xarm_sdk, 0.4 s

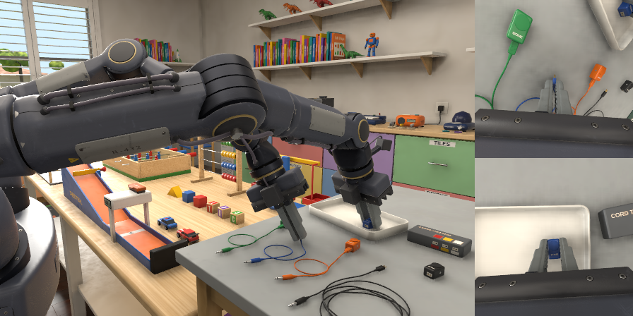R 777 -227 21, 43 1 -90, 3 -100 0, 17. L 596 -198 22, 28 -35 -89, 52 -72 45, 4. Camera 165 -693 304, 50 84 -19, 86 -51 -2
right.set_servo_cartesian([777.4, -227.5, 21.0, -180.0, -25.5, 1.6])
right.set_gripper_position(132)
left.set_servo_cartesian([595.6, -198.5, 22.5, 153.2, -1.2, 36.4])
left.set_gripper_position(29)

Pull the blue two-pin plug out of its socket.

right.set_servo_cartesian([776.7, -227.4, 19.8, -179.9, -25.3, 1.6])
right.set_gripper_position(278)
left.set_servo_cartesian([595.9, -198.3, 22.5, 153.2, -1.2, 36.4])
left.set_gripper_position(138)
